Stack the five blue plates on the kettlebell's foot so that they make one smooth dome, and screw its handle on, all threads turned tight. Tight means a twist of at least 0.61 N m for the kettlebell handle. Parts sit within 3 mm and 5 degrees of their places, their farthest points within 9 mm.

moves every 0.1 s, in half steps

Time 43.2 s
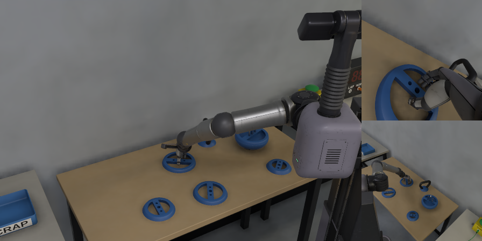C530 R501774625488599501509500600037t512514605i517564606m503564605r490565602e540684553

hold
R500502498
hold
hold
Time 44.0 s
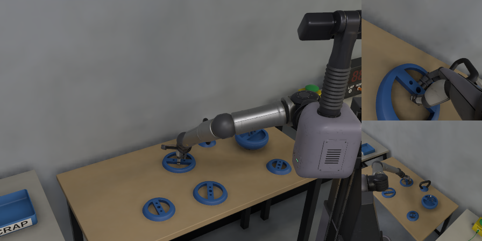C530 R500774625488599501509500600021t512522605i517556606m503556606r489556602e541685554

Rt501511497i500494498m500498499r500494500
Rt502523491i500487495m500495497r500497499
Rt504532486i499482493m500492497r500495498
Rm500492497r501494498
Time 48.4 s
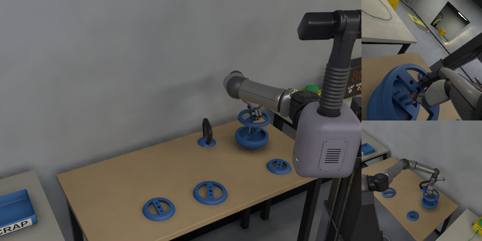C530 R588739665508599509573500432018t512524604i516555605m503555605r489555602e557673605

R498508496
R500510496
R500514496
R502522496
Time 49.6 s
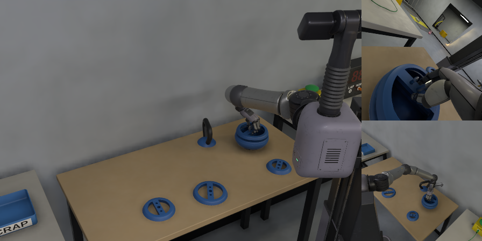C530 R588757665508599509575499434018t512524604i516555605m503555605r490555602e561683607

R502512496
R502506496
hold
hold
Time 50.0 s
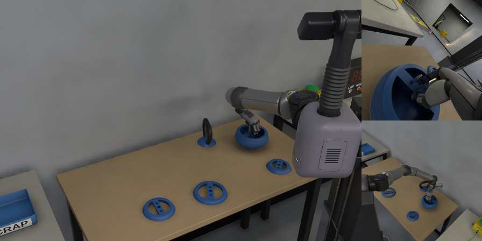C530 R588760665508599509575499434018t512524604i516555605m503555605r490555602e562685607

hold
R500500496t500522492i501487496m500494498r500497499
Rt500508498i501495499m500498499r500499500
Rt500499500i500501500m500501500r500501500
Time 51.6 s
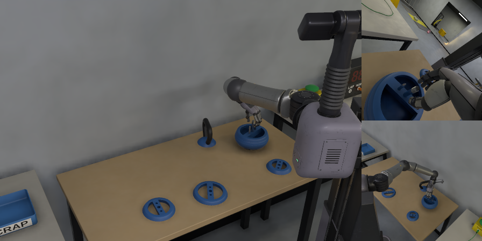C530 R587744663508599508572500431036t512515605i518563606m503563605r490564602e558676605

R462452432500550500500
R450486415500564500500
R443506406498570500500
R441512402498574500500
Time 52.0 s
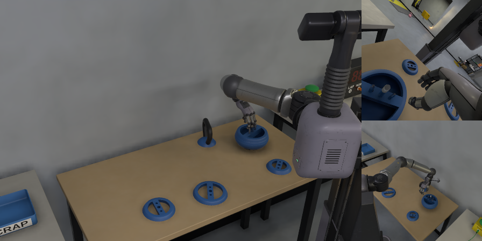C530 R578741649511599505544500410036t512515605i518563606m503563605r490564602e553670600

R443514402498574500500
R445514402500574500500
R443512402500574500500
R443512402500574500500
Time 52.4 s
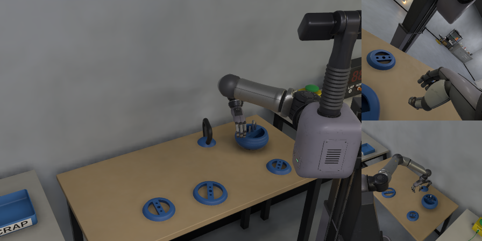C530 R569743633512599501502500400036t512515605i518563606m503563605r490564602e549666594

R443512402500574500500
R445516402500572500500
R445522404500572500500
R445528404498572502500
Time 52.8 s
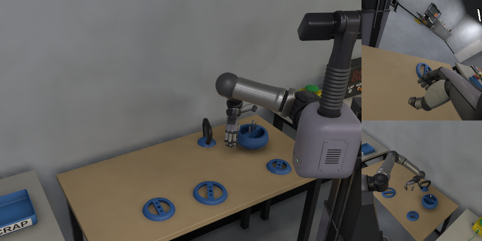C530 R559747617511599496461501408036t512515605i518563606m503563605r490564602e545661585

R445532404498572502500
R447534407500570500500
R447536407500570500500
R447536407500570500500
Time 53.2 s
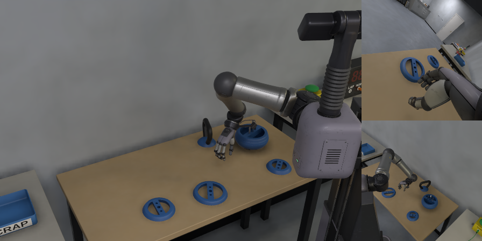C530 R550753602508599492427500431036t512515605i518563606m503563605r490564602e542657577

R447536405500570500500
R447536405500570500500
R447536405500570500500
R450536409500570500500
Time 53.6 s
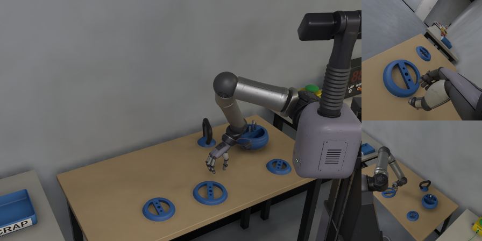C530 R541759586504599489406500466036t512515605i518563606m503563605r490564602e541653569

R452534415500564502500
R461536428500556502500
R471540445500542500500
R481540464500528500500
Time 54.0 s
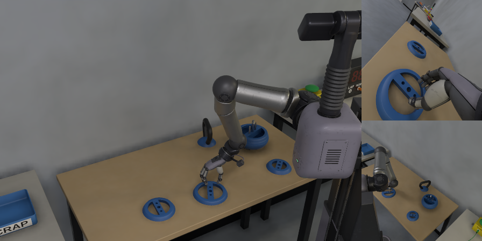C530 R534766574501599488400500496036t512515605i518563606m503563605r490564602e540654563

R490534479
R495522491500506502500
hold
hold
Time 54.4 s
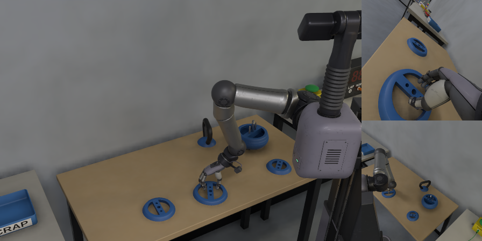C530 R533770573500599488400500500036t512515605i518563606m503563605r490564602e539658562

hold
R500498498
hold
hold
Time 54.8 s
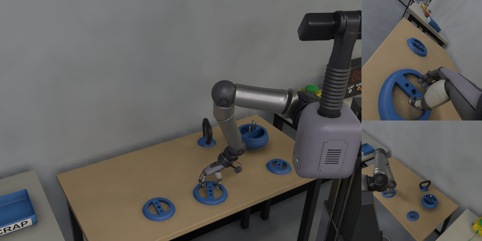C530 R533769573500599488400500500036t512515605i518563606m503563605r490564602e539658562

hold
hold
R500500500
hold
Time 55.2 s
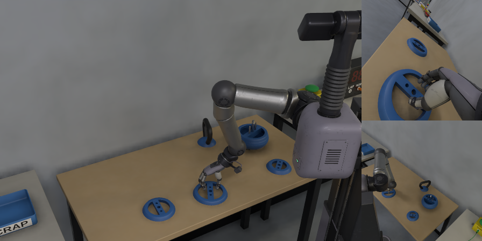C530 R533770573500599488400500500036t512515605i518563606m503563605r490564602e539658562

hold
hold
hold
R502500498
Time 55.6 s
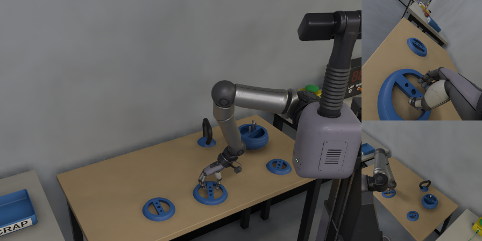C530 R533770573500599488400500500036t512515605i518563606m503563605r490564602e539658562

R502506496
R502510496
R500512496
R500512498
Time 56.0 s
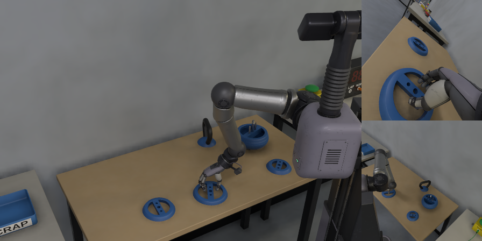C530 R533771573500599488400500500036t512515605i518563606m503563605r490564602e539659562

R500514498
R500514498
R500514498
R500510498
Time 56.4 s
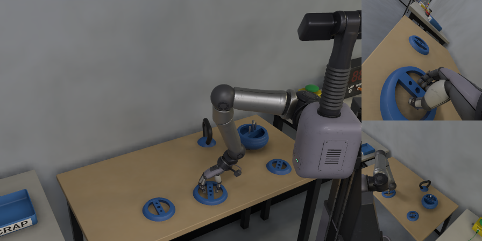C530 R533774573500599488400500500036t512515605i518563606m503563605r490564602e539662562

hold
hold
R502500498
hold
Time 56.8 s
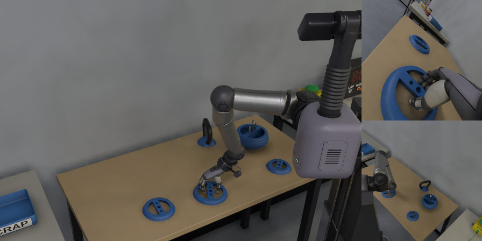C530 R533775573500599488400500500036t512515605i518563606m503563605r490564602e539663562

hold
Rt501505500i500495500m500496500r500496500
Rt501513500i500487500m500488500r500488500
Rm500488500r500488500
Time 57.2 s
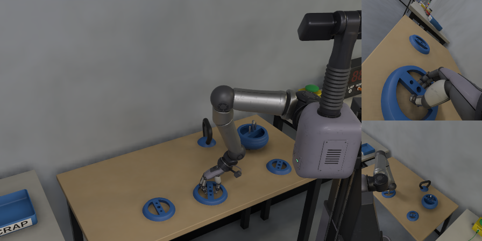C530 R533775573499599488400499500022t513522605i518556606m503556606r489557602e539663562

Rt500509498i500495498m500498499r500494500
Rt501518493i500492496m500498498r500497499
Rt503529487i499486494m501495497r500495498
R500498498t503529487i499484494m501493497
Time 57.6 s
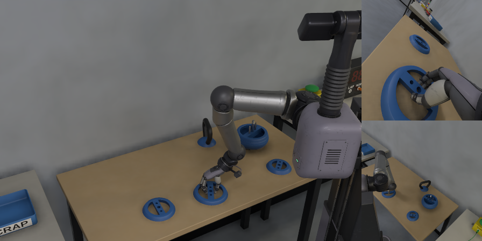C530 R533775573500599488400500500019t513525604i517555605m504556605r489555602e539663562

Rt503530487i499482494m500491497r501494498
Rm500491497
R500490500
R502480502
